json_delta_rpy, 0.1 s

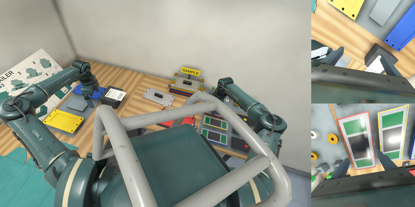R 596 -299 896, 0 -2 -100, -98 20 -1, 84. L 500 402 998, 0 0 -100, 99 11 0, 110. Base. Camera -32 15 1654, 63 5 -77, 11 -99 2

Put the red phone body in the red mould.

{"right": {"position": {"x": 0.3, "y": -2.3, "z": -0.5}, "rotation": {"roll": 0.2, "pitch": 0.1, "yaw": -0.3}}}
